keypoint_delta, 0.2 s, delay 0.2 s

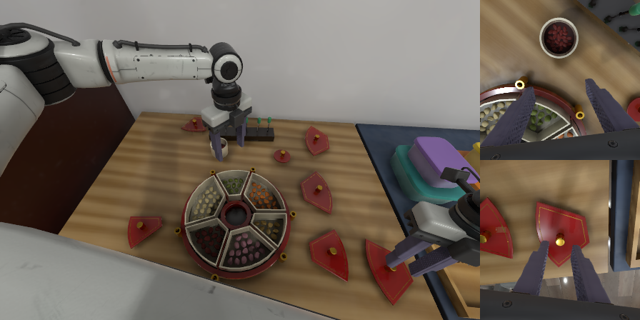R 353 449 69, -7 98 -18, 93 0 -38, 34. L -31 426 381, 0 100 -1, 74 0 68, 77. Base. Head 14 52. Camera 1274, 0 78 62, 100 0 0

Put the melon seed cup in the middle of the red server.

R500500500 L458499557498499506505501499
